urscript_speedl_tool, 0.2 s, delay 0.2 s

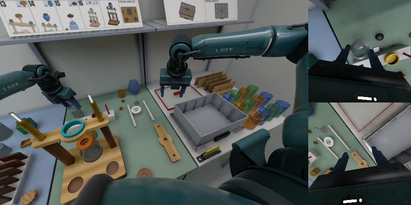R 77 310 398, 0 98 22, 100 1 -4, 71. L -415 406 422, 3 98 20, 99 0 -15, 56. Base. Head -23 42. Camera 1271, 0 67 74, 100 0 0

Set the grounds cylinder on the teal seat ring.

speedl(in_tool([0.000, 0.000, 0.000, 0.00, 0.00, 0.00]), a=5) # right
rq_move(91) # right
speedl(in_tool([0.023, 0.000, -0.107, 0.02, 0.09, 0.01]), a=5) # left
rq_move(146) # left
set_base([0.000, 0.000, 0.00])
set_head([0.00, 0.00])
